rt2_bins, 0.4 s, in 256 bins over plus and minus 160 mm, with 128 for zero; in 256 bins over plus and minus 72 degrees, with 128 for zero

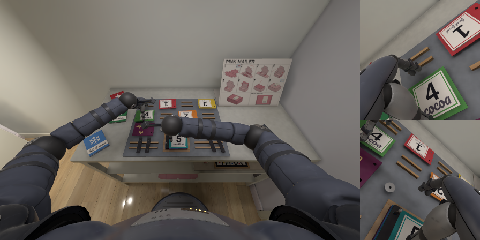R 471 43 84, 1 0 -100, 100 0 1, 96, tips 15 -9 124, 24 102 125, 6 102 125, -10 40 66, -21 39 59. L 630 221 52, 1 0 -100, -100 -6 -1, 95, tips 15 8 124, 24 -102 125, 6 -102 125, -10 -40 66, -21 -39 60. Base. Head 0 52. Camera 126 0 615, 61 0 -79, 0 -100 0

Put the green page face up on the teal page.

0 184 79 129 128 128 128 1 128 128 128 128 128 128 128 128 128 128 128 128 128 128 128 129 128 127 128 128 128 2 128 128 128 128 128 128 128 128 128 128 128 128 128 128 128 128 128 128 128 128
